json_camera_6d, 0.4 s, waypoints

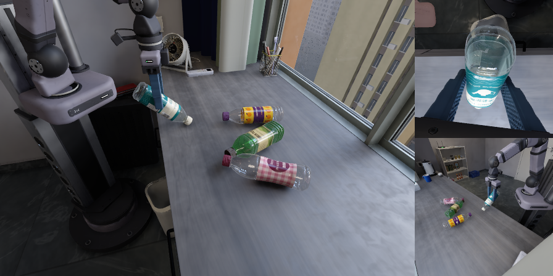R -156 -124 701, 0 77 64, -10 -64 76, 54. Camera 1219, 1 -77 -64
{"arm": {"position": [-0.156, -0.124, 0.701], "rotation": [-0.995, 0.064, -0.074, -0.098, -0.639, 0.763], "gripper": 0.054}}

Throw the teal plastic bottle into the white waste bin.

{"arm": {"position": [-0.246, -0.069, 0.681], "rotation": [-0.994, 0.071, -0.088, -0.113, -0.636, 0.764], "gripper": 0.045}}
